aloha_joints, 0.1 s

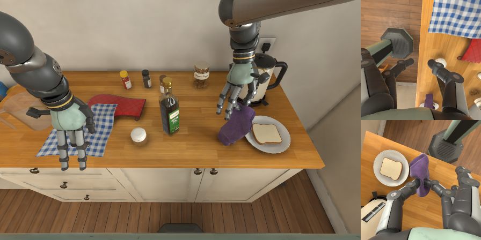R joints 128 11 -142 87 -74 53 30, 510 -207 1137, -35 -17 -92, -43 90 -1, 1, tips 0 -8 145, 23 78 145, 0 11 146, -23 78 145. L joints 133 57 -125 132 -78 19 -19, 400 281 1117, -1 1 -100, 100 0 -1, 29, tips 0 24 145, 23 -102 130, 0 -22 146, -23 -100 131. Torso joints 827. Base. Head 0 52. Camera 131 0 1546, 61 0 -79, 0 -100 0
[2.328, 0.987, -2.174, 2.310, -1.356, 0.326, -0.338, 0.23, 0.000, 0.024, 0.145, 0.023, -0.102, 0.130, 0.000, -0.022, 0.146, -0.023, -0.100, 0.131, 2.234, 0.189, -2.481, 1.520, -1.285, 0.929, 0.518, 0.01, 0.000, -0.008, 0.145, 0.023, 0.078, 0.145, 0.000, 0.011, 0.146, -0.023, 0.078, 0.145, 0.827, 0.000, 0.000, 0.000, 0.002, 0.907]

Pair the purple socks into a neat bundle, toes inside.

[2.329, 0.988, -2.174, 2.312, -1.357, 0.326, -0.338, 0.23, 0.000, 0.025, 0.145, 0.023, -0.103, 0.129, 0.000, -0.023, 0.146, -0.023, -0.104, 0.128, 2.194, 0.159, -2.416, 1.522, -1.277, 0.909, 0.597, 0.00, 0.000, 0.008, 0.137, 0.023, 0.078, 0.145, 0.000, -0.014, 0.134, -0.023, 0.078, 0.145, 0.827, 0.000, 0.000, 0.000, 0.002, 0.906]
